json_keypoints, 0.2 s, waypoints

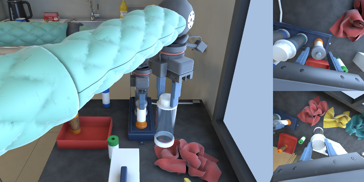R 875 -160 1103, 0 0 -100, 52 -86 0, 41. L 839 104 931, 0 0 -100, -9 -100 0, 60. Camera 743 -679 1416, 8 87 -48, 100 -9 0
{"right": {"points": [874.8, -160.0, 1223.2, 859.0, -133.8, 1103.3, 890.4, -185.6, 1103.1]}, "left": {"points": [838.9, 104.4, 1051.3, 835.0, 64.8, 931.3, 842.5, 143.9, 931.2]}}

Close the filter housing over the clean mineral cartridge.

{"right": {"points": [874.6, -160.0, 1223.6, 861.3, -138.1, 1103.7, 887.6, -181.5, 1103.6]}, "left": {"points": [839.1, 104.5, 1052.9, 835.3, 64.7, 932.9, 842.7, 143.8, 932.8]}}
